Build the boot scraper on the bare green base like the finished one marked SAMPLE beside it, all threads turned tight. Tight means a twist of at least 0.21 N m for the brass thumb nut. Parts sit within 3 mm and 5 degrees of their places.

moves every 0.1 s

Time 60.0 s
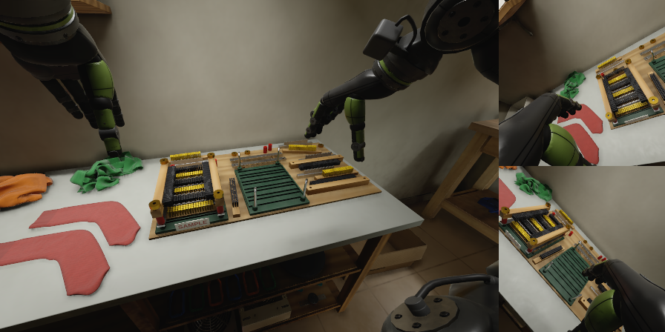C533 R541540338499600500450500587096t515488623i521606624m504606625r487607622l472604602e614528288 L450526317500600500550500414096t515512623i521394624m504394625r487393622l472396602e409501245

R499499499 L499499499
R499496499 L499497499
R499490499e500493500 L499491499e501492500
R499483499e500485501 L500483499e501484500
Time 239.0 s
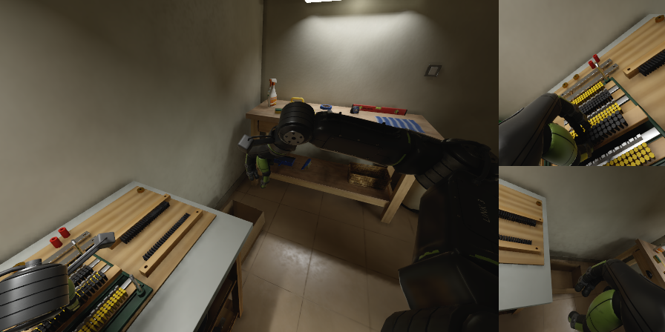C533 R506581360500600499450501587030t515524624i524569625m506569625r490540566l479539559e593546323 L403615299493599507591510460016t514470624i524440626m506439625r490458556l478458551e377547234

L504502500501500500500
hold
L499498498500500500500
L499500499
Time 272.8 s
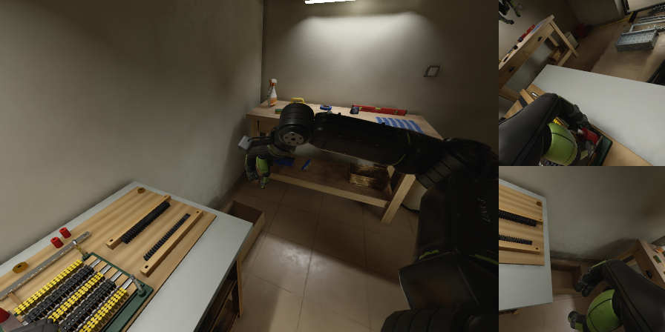C533 R506581360500600499450501587030t515524624i524569625m506569625r490540566l479539559e593546323 L410628273502600498418501442011t516468624i524440626m506443625r489457556l478458551e372558193

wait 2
Lt500493498i499505498m500502499
Lt500499500i500501500m500501500
Lt500502500i500498500m500498500
Lt500504500i500496500m500496500
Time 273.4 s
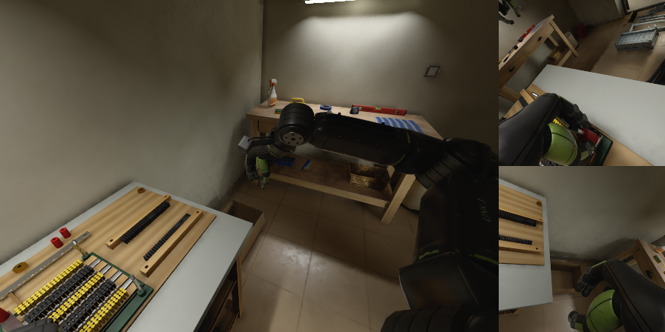C533 R506581360500600499450501587030t515524624i524569625m506569625r490540566l479539559e593546323 L410627274502600498418501442015t516470625i524439626m506441625r489457556l478458551e372558193

Lt499510500i500489500m500487500r500501502l500501501
L501497500500499500500t499521499i499480499m500481500r501503503l500500503
L503484504500496500500t499519499i500479499m500477500r500502506l500501503
L504469509500492500500t500513500r500501504l501502506
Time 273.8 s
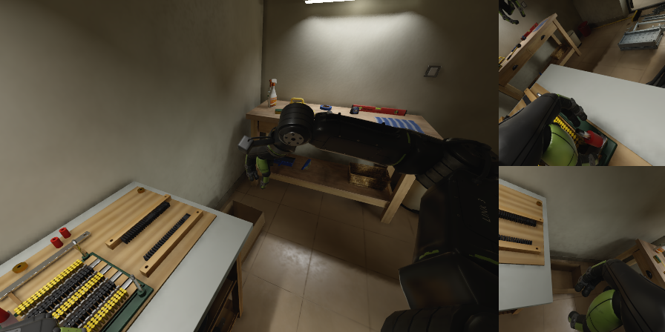C533 R506581360500600499450501587030t515524624i524569625m506569625r490540566l479539559e593546323 L411623275502600498421501439056t515489624i524418625m506419625r490460560l478459554e372558193

L506459517500488500500t500505500i500494500m500492500
L508459524500483500500r500500502l500500503
L510474533499476500500r500500502l500500502e498483522
L512490541499470500500r500500502e498483533
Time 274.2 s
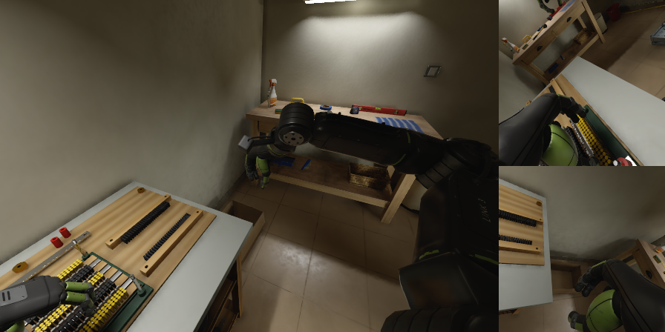C533 R506581360500600499450501587030t515524624i524569625m506569625r490540566l479539559e593546323 L414609288502600498443500418062t515492624i524414625m506415625r490460563l478460558e372552199

L513497544499468501500r500500502e500486542
L514498543500468501500r500500502l501500501e503488546
L514499542500469500500r500500502e506493549
L514498543500468500500e510494553
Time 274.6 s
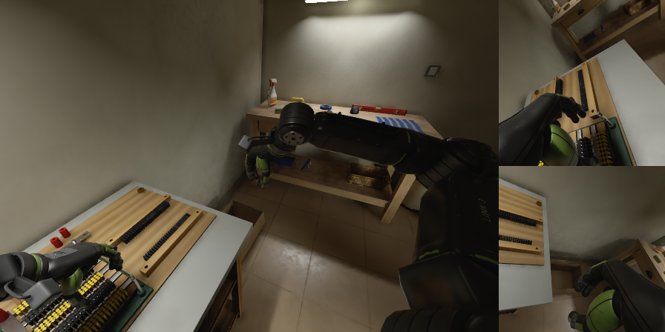C533 R506581360500600499450501587030t515524624i524569625m506569625r490540566l479539559e593546323 L420609307503600498488499401062t515492624i524414625m506415625r490460565l479461560e373547218

L513498544501467501500
L513500545501467501500
L513508545500468501500
L513518544499467501500
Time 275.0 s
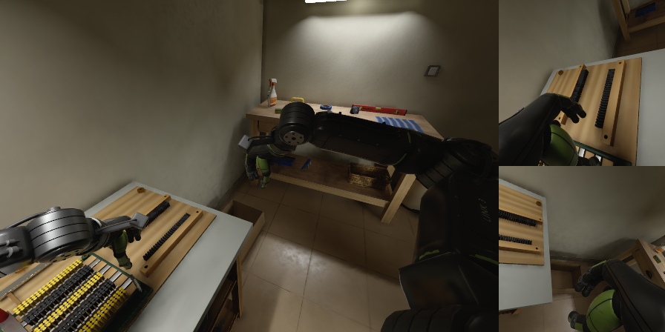C533 R506581360500600499450501587030t515524624i524569625m506569625r490540566l479539559e593546323 L425610328502600500536499407062t515492624i524414625m506415625r490460566l479461560e382546244

L513526544499467500500e541515560
L513531544500467500500e547520556
L512533542500468501500e551526550
L511531540500470501500e557528544
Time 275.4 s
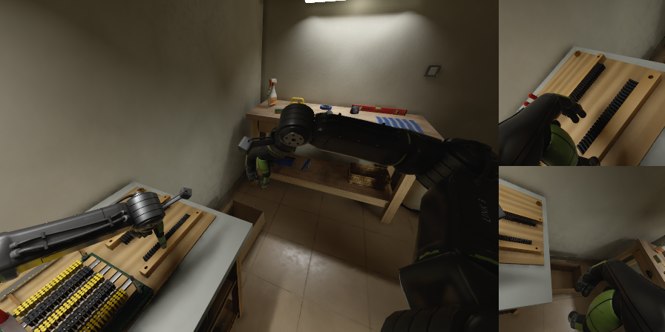C533 R506582360500600499450501587030t515524624i524569625m506569625r490540566l479539559e593546322 L430624347502600500576499435062t515492624i524414625m506415625r490460566l479461560e401555267

L511527536500473500500e557527534
L509522528500478500500e553531525
L505514516500486500500e536524513
L501508503
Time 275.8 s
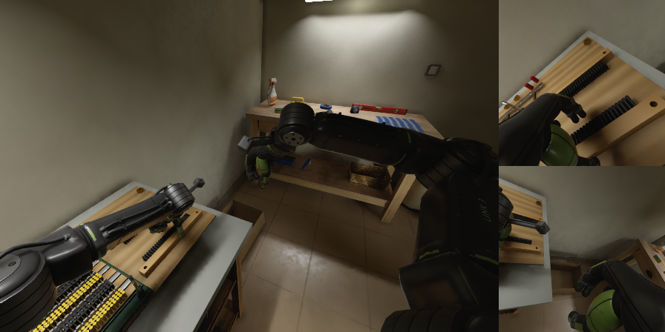C533 R506581360500600499450501587030t515524624i524569625m506569625r490540566l479539559e592546322 L433632358502600500590498457062t515492624i524414625m506415625r490460566l479461560e422565278

hold
hold
hold
hold
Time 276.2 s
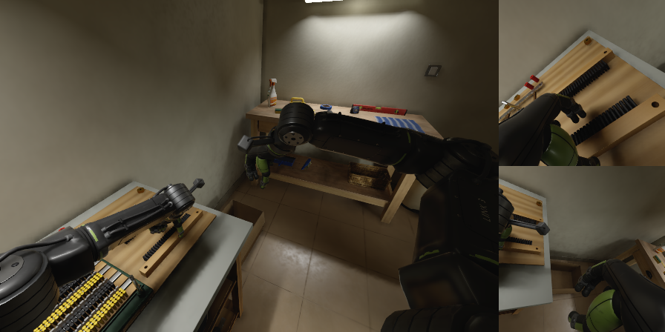C533 R506581360500600499450501587030t515524624i524569625m506569625r490540566l479539559e593545322 L434632358502600500590498457062t515492624i524414625m506415625r490460566l479461560e423566279

hold
L500499497
hold
L499499498
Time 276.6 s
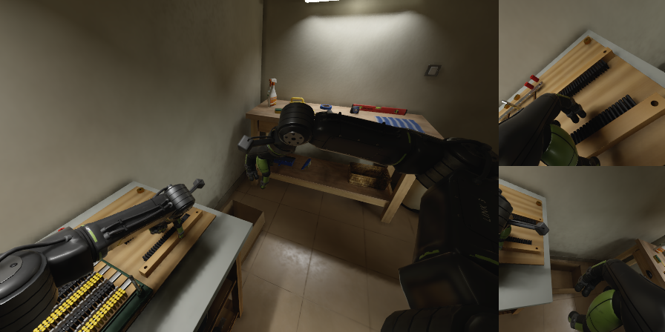C533 R506581360500600499450501587030t515524624i524569625m506569625r490540566l479539559e593546322 L434632358502600500590498457062t515492624i524414625m506415625r490460566l479461560e422566279

hold
hold
L499505498500499501500e505509501
L499511498500499503500e508516500
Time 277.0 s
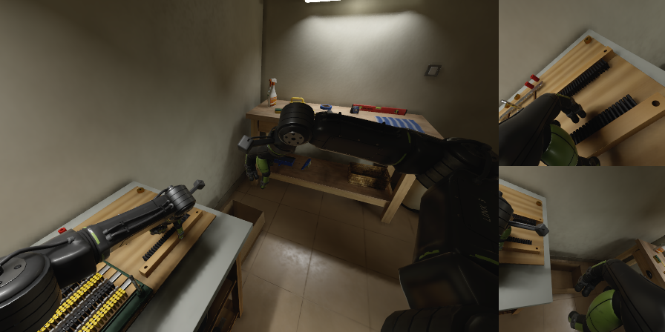C533 R506581360500600499450501587030t515524624i524569625m506569625r490540566l479539559e593546322 L433634358501600500591499458062t515492624i524414625m506415625r490460566l479461560e423567279

L499513498500499502500e508516500
L499511499e507512500
L500507499e505508500
L500502498
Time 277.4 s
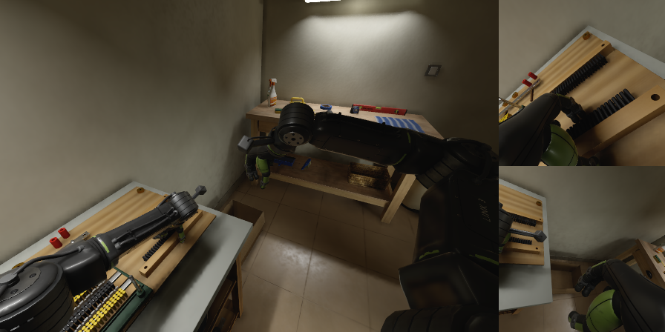C533 R506581360500600499450501587030t515524624i524569625m506569625r490540566l479539559e593545322 L433639358499600500591501459062t515492624i524414625m506415625r490460566l479461560e425573278

hold
hold
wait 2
L499498499
hold
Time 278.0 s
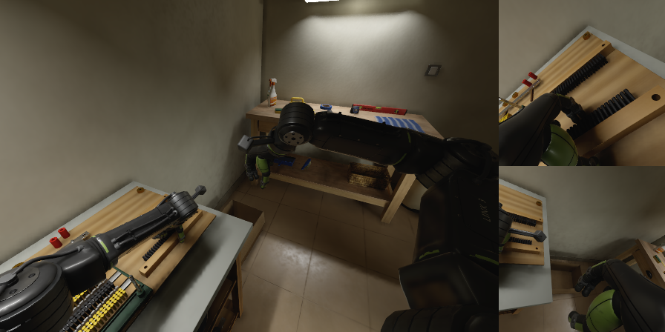C533 R506581360500600499450501587030t515524624i524569625m506569625r490540566l479539559e593545322 L433638358499600500591501459062t515492624i524414625m506415625r490460566l479461560e425573278

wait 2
Lt500494500i500505500m500505500
hold
L499498498i500505500m500505500
Lt500496500i500505500m500505500
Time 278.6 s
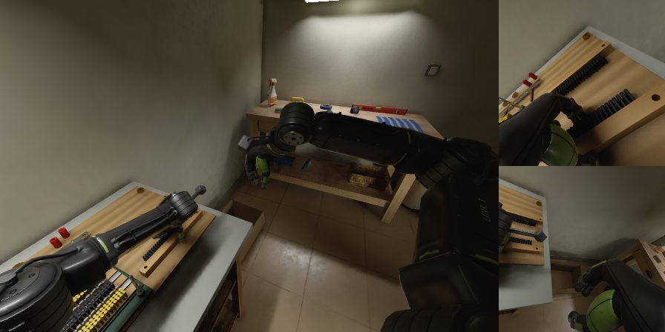C533 R506581360500600499450501587030t515524624i524569625m506569625r490540566l479539559e593545322 L433638358499600500591501458053t515487624i524419625m506420625r490460566l479461560e425573278

Lt500496500i500505500m500505500
Lt500501500i500505500m500502500
Lt500496500i500501500
Lt501486498i499504499m500505498r500500498l500500498
Lt501477496i499508499m500509497r500500497
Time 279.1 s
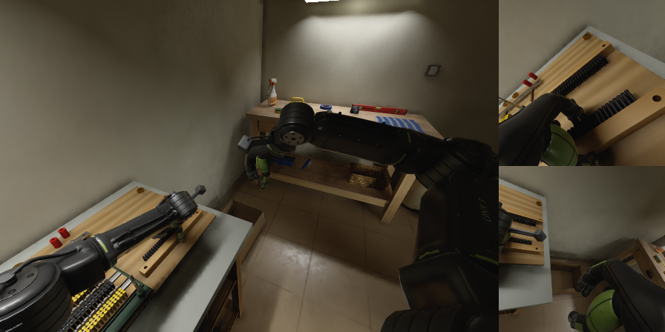C533 R506581360500600499450501587030t515524624i524569625m506569625r490540566l479539559e593545322 L433638358499600500591501459049t515486624i524422625m506422625r490460565l479461559e424572278

Lt502476495i499510498m500511497l501500497
L499491498500501500500t501476495i499512498m500512497r500500497
L498476496500502500500r500500497l501499498e491497497
L493464489500506500500l500500498e475489492
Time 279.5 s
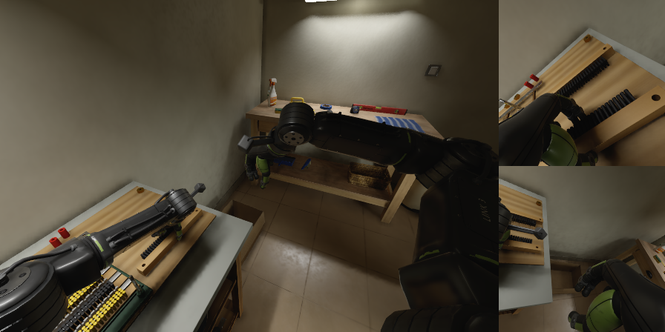C533 R506581360500600499450501587030t515524624i524569625m506569625r490540566l479539559e593545322 L433636357499600500591501458047t515484624i524423625m506422625r490460562l479461557e422572277

L485459478500513500500r500500497l500500498
L477460468500519500500
L473466461500523499500r500499497l500499498
L471473458499525499500
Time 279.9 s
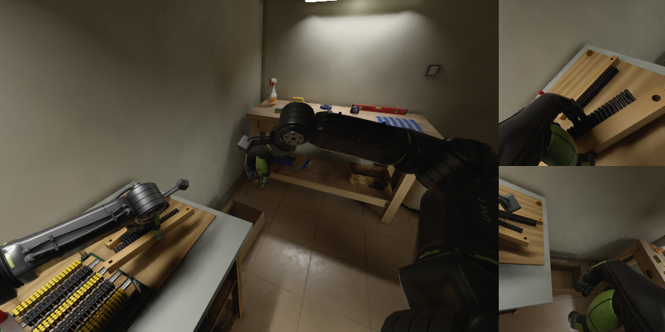C533 R506581360500600499450501587030t515524624i524569625m506569625r490540566l479539559e593545322 L424618345499600501576501435047t515484624i524423625m506422625r490460559l479460554e399564265

L471478456499527500500e450486448
L471480455500528500500t502477495r500499499l500499498e455487442
L470481455500528500500e462490438
L469483455500528499500e468493433
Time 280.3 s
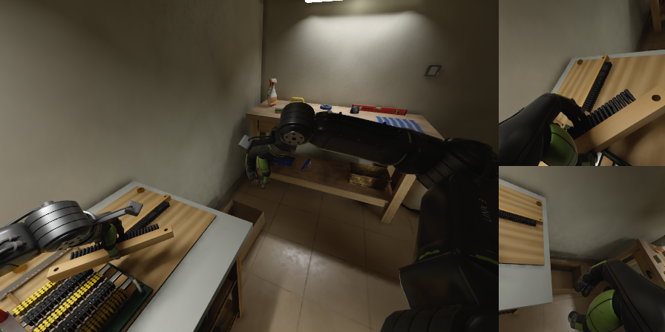C533 R506581360500600499450501587030t515524624i524569625m506569625r490540566l479539559e593546322 L411609326499600501544501410047t515484624i524423625m506422625r490459557l478459552e379558240

L469485455500528499500r500499499e476494433
L468489454500529500500e483495434
L468494454500529500500
L468497454500529499500
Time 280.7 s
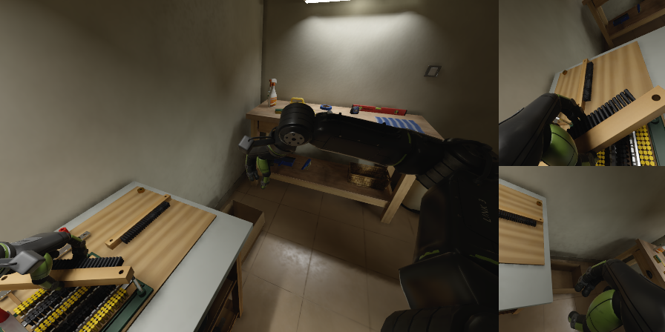C533 R507581360500600499450501587030t515524624i524569625m506569625r490540566l479539559e593546323 L398605307499600501502501400047t515484624i524423625m506422625r490458556l478458551e372557211

L467500455500529499500
L470505460500526500500
L477508468500520500500
L486507480500513500500
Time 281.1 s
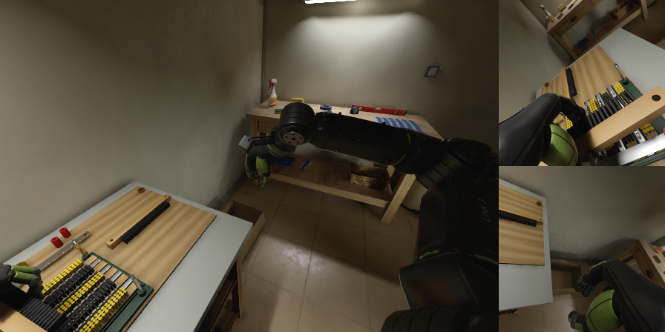C533 R506581360500600499450501587030t515524624i524569625m506569625r490540566l479539559e593546323 L385607290500600501464501407047t515484624i524423625m506422625r490458556l478458551e373558193

L495502492500506500500
L500500498
hold
hold
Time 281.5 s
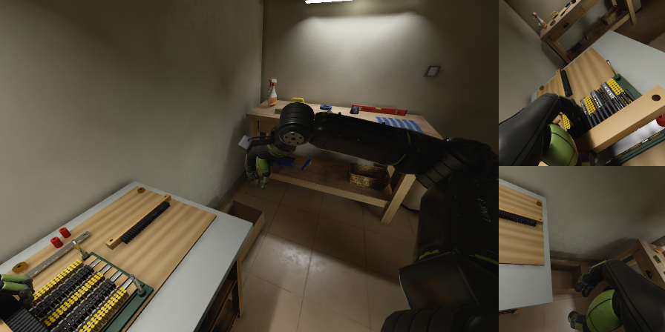C533 R506581360500600499450501587030t515524624i524569625m506569625r490540566l479539559e593546323 L384608288500600501459501409047t515484624i524423625m506422625r490458556l478458551e373559192

hold
hold
L502499499
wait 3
L501503500499500500500
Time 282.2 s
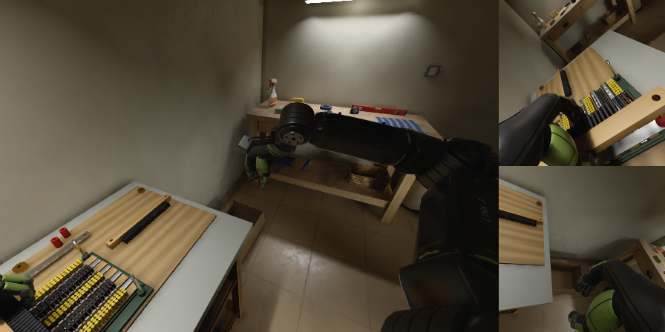C533 R506581360500600499450501587030t515524624i524569625m506569625r490540566l479539559e593546323 L384608288500600501459501409047t515484624i524423625m506422625r490458556l478458551e373559192

L502508500
L502508500
L501504500
L500502500500500501500
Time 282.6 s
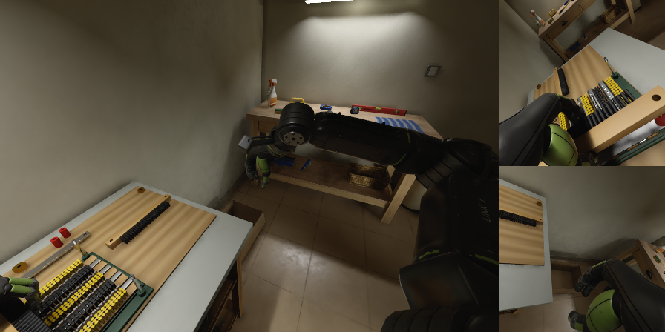C533 R506581360500600499450501587030t515524624i524569625m506569625r490540566l479539559e593546323 L385612288500600500459500409047t515484624i524423625m506422625r490458556l478458551e373560193

L500501499
L501501499
L501501498
L500501498
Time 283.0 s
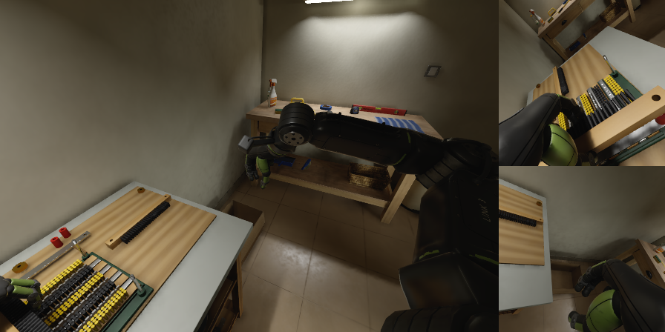C533 R506581360500600499450501587030t515524624i524569625m506569625r490540566l479539559e593546323 L384613288499600500459499409047t515484624i524423625m506422625r490458556l478458551e373560193

L500502499
hold
hold
hold
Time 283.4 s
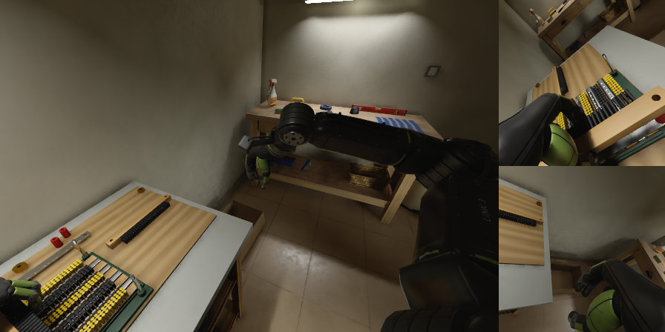C533 R506581360500600499450501587030t515524624i524569625m506569625r490540566l479539559e593546323 L384614288499600500459499409047t515484624i524423625m506422625r490458556l478458551e373560193

L501506499
L501513499
L501515499
L501512500
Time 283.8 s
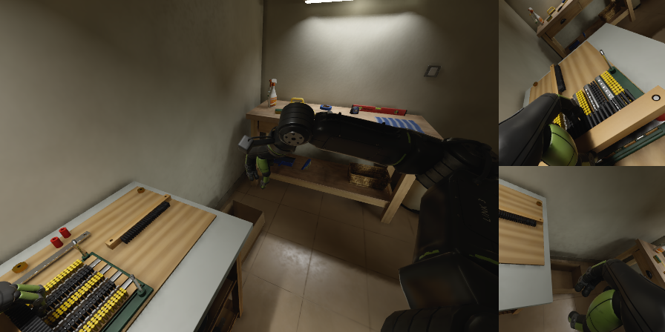C533 R506581360500600499450501587030t515524624i524569625m506569625r490540566l479539559e593546323 L384619288500600499459499409047t515484624i524423625m506422625r490458556l478458551e373561193

L501506500
L501500499
hold
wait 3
Lt501488498i500506499m499506499
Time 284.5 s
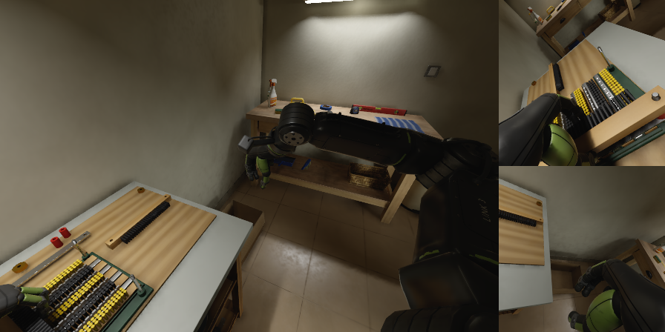C533 R506581360500600499450501587030t515524624i524569625m506569625r490540566l479539559e593546323 L384621288499600500459499409047t515484624i524423625m506422625r490458556l478458551e373562193

Lt501500500i500501500m500501500
Lt500502500i500498500m500498500
Lt500504500i500496500m500496500
Lt500507500i500492500m500492500r500501502l500501501
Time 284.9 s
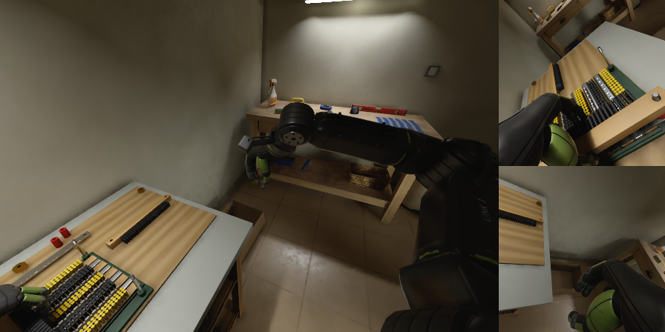C533 R506581360500600499450501587030t515524624i524569625m506569625r490540566l479539559e593546323 L384620288499600500459499409052t515487624i524420625m506420625r490458556l478458551e373562193

L500497499r500503503l500501504
L498485498499499500500t500503500i500497500m500497500r500501506l500501503
L493474496499498500500r500501504l501501505e500491495
L478476490500495500500r500500503l500500503e501490490
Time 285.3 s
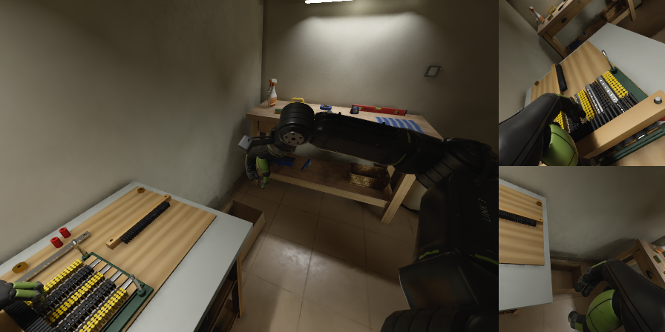C533 R506581360500600499450501587030t515524624i524569625m506569625r490540566l479539559e593546323 L383615287499600499461499408063t515492624i524415625m506414625r490460561l478460555e373560192

L463485485500492500500r500500502l500500503
L456492482500490500500r500500502l500500502
L454494481500489500500r500500502
L453495481500490500500r500500502
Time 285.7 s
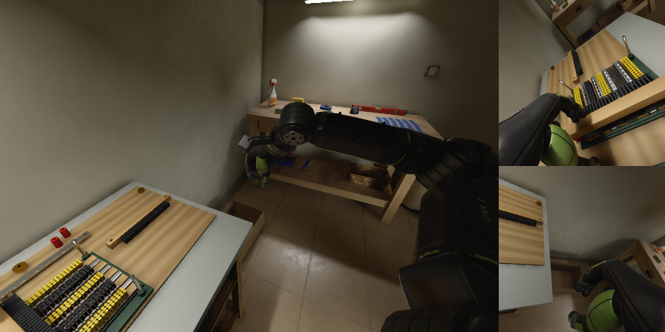C533 R506581360500600499450501587030t515524624i524569625m506569625r490540566l479539559e593546323 L365610280500600499474499403063t515492624i524415625m506415625r490460564l478460558e374558186

L454496481500490501500r500500502l501500501
L455497481500490501500l501501501
L456499482500490501500
L457504483500490501500
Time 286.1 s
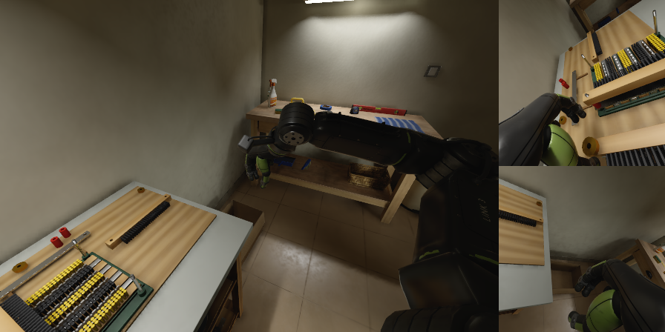C533 R506581360500600499450501587030t515524624i524569625m506569625r490540566l479539559e593546323 L344609272500600499489499401063t515492624i524415625m506415625r490460566l479461559e375558183

L459512483500490501500
L465524485500492500500
L471534488500493500500e498505509
L474538489500493501500
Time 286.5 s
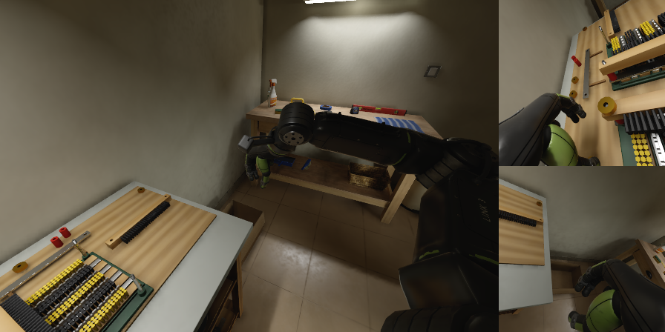C533 R506581360500600499450501587030t515524624i524569625m506569625r490540566l479539559e593546323 L328620266500600499502499400063t515492624i524415625m506415625r490460566l479461560e374560186

L474537489500494501500
L479532491500495501500
L484523493500496501500
L492512495
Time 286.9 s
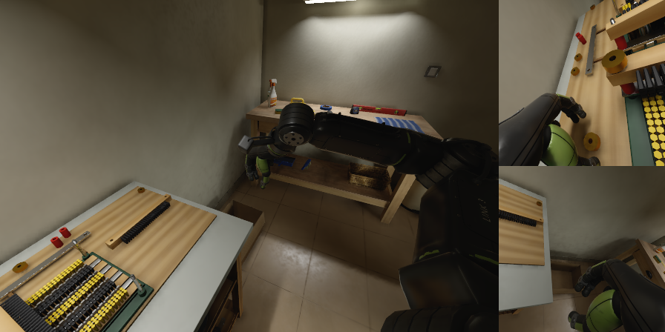C533 R506581360500600499450501587030t515524624i524569625m506569625r490540566l479539559e594546323 L318634262500600499510499401063t515492624i524415625m506415625r490460566l479461560e373566192

hold
L501498500
hold
hold
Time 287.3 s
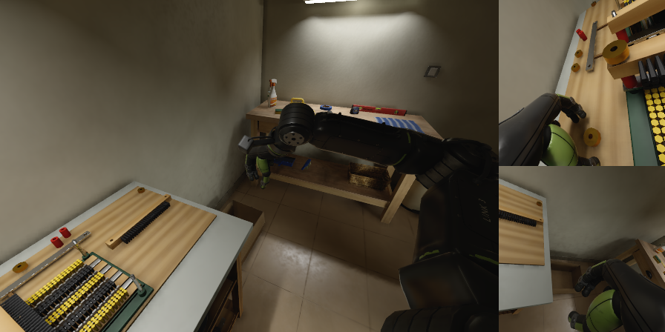C533 R506581360500600499450501587030t515524624i524569625m506569625r490540566l479539559e593546323 L317635261500600499510499401063t515492624i524415625m506415625r490460566l479461560e373566193

hold
hold
L502498500
L502498501
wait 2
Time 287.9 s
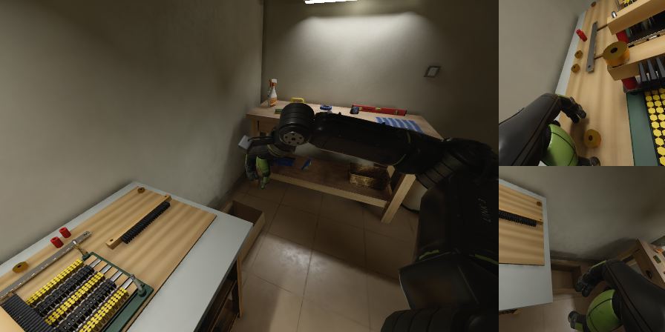C533 R506581360500600499450501587030t515524624i524569625m506569625r490540566l479539559e593546323 L318635262500600499510499401063t515492624i524415625m506415625r490460566l479461560e373566193

hold
L502499499t500489500i500511500m500511500
L502500499t500491500i500505500m500504500
Lt500496500i500504500m500503500
L502500499t500497500i500504500m500504500
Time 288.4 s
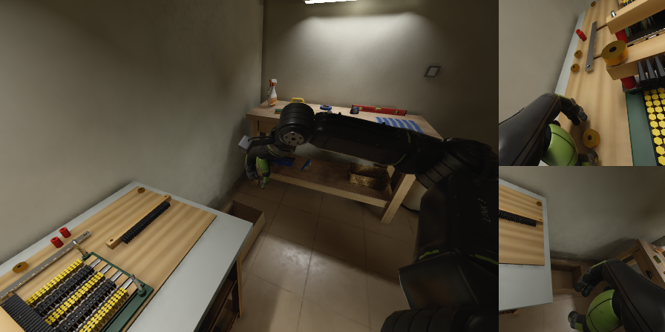C533 R506581360500600499450501587030t515524624i524569625m506569625r490540566l479539559e593546323 L318636262500600499510499401049t515485624i524421625m506420625r490460566l479461560e373566193

L502501499t500497500
L501502499500499500500
L501506499t501489499i499505500m500505499r500500499l500500499
L502510499t500499500i500501500m500501500r499500500l500500501
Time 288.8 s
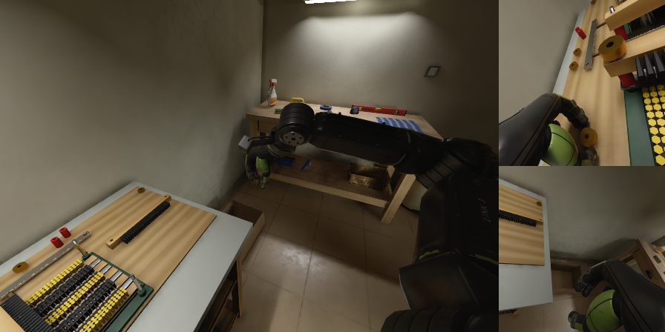C533 R506581360500600499450501587030t515524624i524569625m506569625r490540566l479539559e593546323 L318638261500600499511499401035t516477624i523427625m506427625r490460565l479461559e373567193

L501507500t500492499i500504499m500504499r500500499l500500499
Lt499504500i500498500m500498500r500500501l500500501
hold
Lt500505501
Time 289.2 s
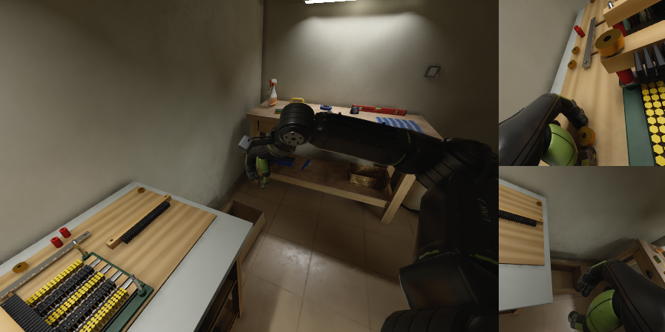C533 R506581360500600499450501587030t515524624i524569625m506569625r490540566l479539559e593546323 L318640262500600499511499401037t515478624i523427625m506426625r490460566l479461560e373568194

hold
hold
Lt500494500i500504500m500504500
hold
Lt500494500i500504500m500504501
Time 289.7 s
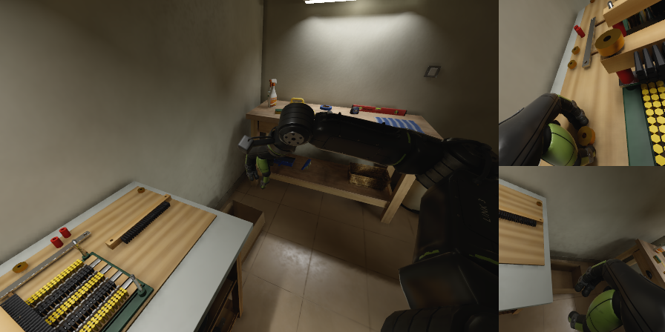C533 R506581360500600499450501587030t515524624i524569625m506569625r490540566l479539559e593546323 L318640262500600499511499401032t515476624i523429625m506429625r490460566l479461560e373568194

Lt500495500i500504500m500504500
Lt500496500i500504500m500505500
Lt500495500i500504500m500505500
Lt499500500i500505500m500505500
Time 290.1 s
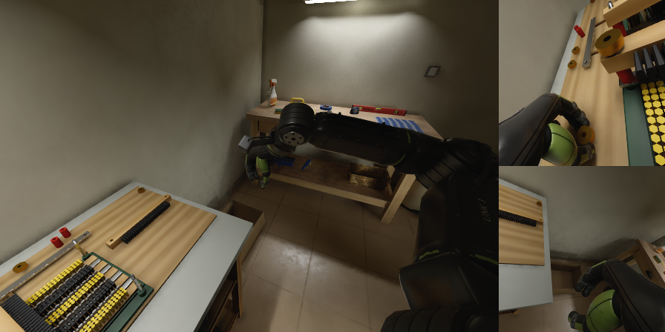C533 R506581360500600499450501587030t515524624i524569625m506569625r490540566l479539559e593546323 L318640262500600499511499401024t515472625i523433626m506434625r490460566l479461560e373568194

Lt500501500i500499500m500502500
Lt500494498i500502499m500502499r500499499l500500499
Lt501486497i500504499m500503499r500500497l500500497
Lt501485496i499506499m500504498l501500497
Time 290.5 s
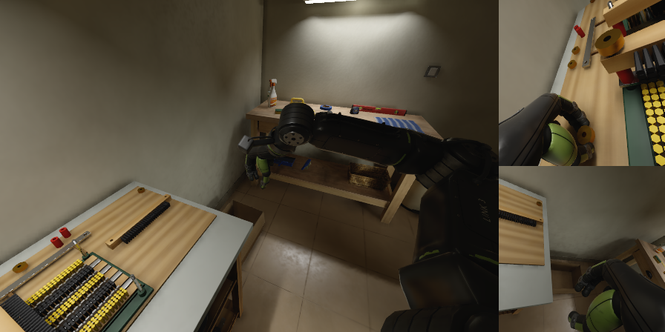C533 R506581360500600499450501587030t515524624i524569625m506569625r490540566l479539559e593546323 L318640261500600499511499401022t515471624i524433625m506434625r490460564l479461558e373568194

Lt501488497r500500497
L503490501t501488497i499508498m500506498r500500497l501499497
L506474504500498500500r500500497
L513462510500494500500r500500497l500500498
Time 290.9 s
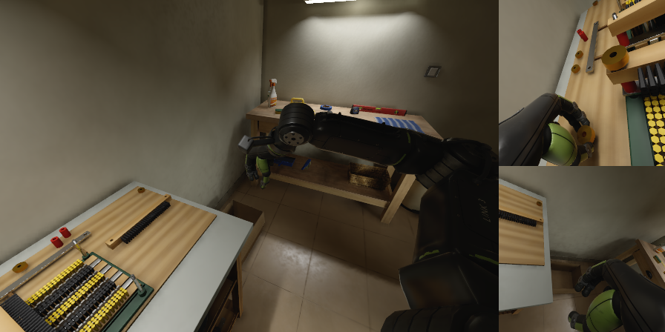C533 R507581360500600499450501587030t515524624i524569625m506569625r490540566l479539559e594546323 L320633263500600499514499401022t515471624i524434626m506435625r490460561l479460555e374566191

L521458517500489500500t502486496m500507498r500500497l500500498
L526458522500487500500l500500498
L527458524500486500500r500499497l500499498
L528461525500485499500l500499498
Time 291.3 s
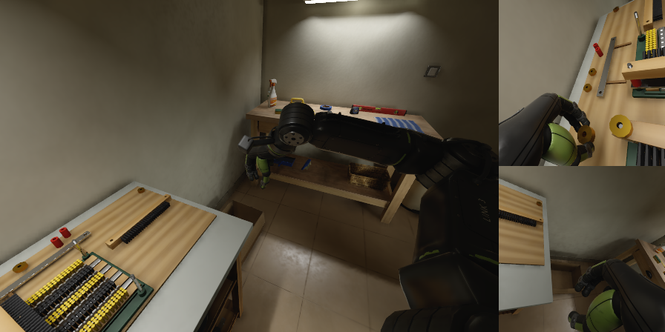C533 R506581360500600499450501587030t515524624i524569625m506569625r490540566l479539559e593546323 L330615273499600498533499406021t515471624i524434625m507435625r491460558l479460553e374559186

L529467526500484499500e498490504
L531478528500483499500r499499499l500499499e496493511
L532492529500482499500e496497518
L534501530500482500500e495499524
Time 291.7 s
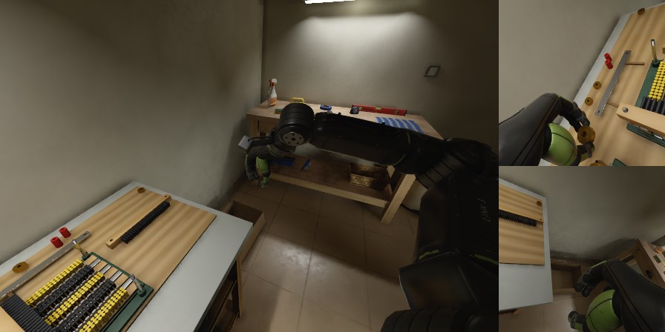C533 R506581360500600499450501587030t515524624i524569625m506569625r490540566l479539559e593546323 L343608285500600498556499417021t515471624i524434625m507435625r490459556l478459551e373557190

L534503530500482500500r500498499
L531504527500483499500
L526504522500486500500
L517502514500490500500
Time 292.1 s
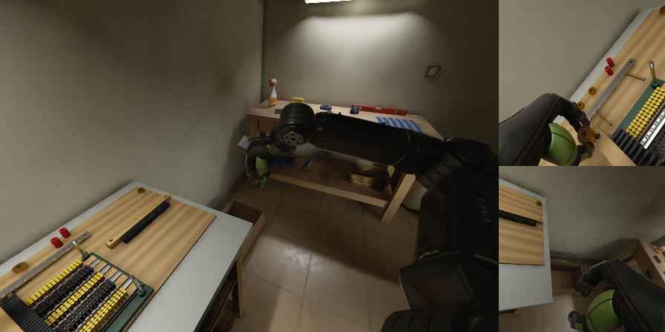C533 R506581360500600499450501587030t515524624i524569625m506569625r490540566l479539559e593546323 L355610296500600499573499432021t515471624i524434625m507435625r490457556l478459551e371557202

L508500505
hold
L500498499
hold
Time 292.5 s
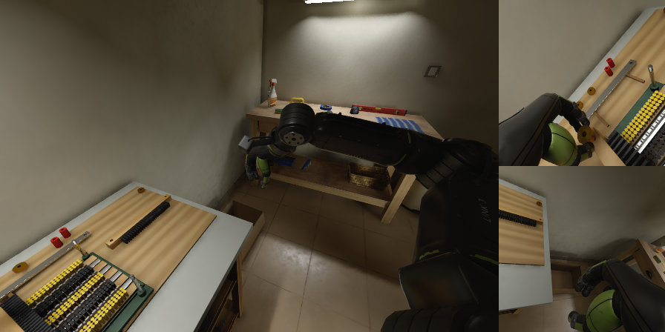C533 R506581360500600499450501587030t515524624i524569625m506569625r490540566l479539559e593546323 L356610297501600499575499434021t515471624i524434625m507435625r490457556l478459551e371557204

L500500499
L499504498501500501500
L498506497
L499504498
